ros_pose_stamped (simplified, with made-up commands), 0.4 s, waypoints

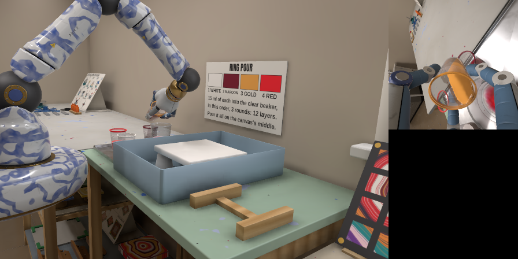R 515 145 143, -1 86 -51, 1 -51 -86, 45, tips 0 -31 147, 27 16 146, -25 15 146. Base. Camera 5 -863 290, 56 81 -18, 83 -56 4
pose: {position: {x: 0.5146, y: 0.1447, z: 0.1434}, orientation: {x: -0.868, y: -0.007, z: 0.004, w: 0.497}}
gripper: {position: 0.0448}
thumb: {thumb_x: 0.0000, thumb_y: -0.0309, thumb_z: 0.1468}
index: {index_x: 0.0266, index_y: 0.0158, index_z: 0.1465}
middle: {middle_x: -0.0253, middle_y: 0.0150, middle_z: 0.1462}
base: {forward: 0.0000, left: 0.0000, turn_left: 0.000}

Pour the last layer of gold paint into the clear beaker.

pose: {position: {x: 0.5361, y: 0.1439, z: 0.1422}, orientation: {x: -0.930, y: -0.052, z: 0.005, w: 0.364}}
gripper: {position: 0.0298}
thumb: {thumb_x: 0.0000, thumb_y: -0.0218, thumb_z: 0.1440}
index: {index_x: 0.0149, index_y: 0.0087, index_z: 0.1420}
middle: {middle_x: -0.0151, middle_y: 0.0090, middle_z: 0.1425}
base: {forward: 0.0002, left: 0.0000, turn_left: 0.000}
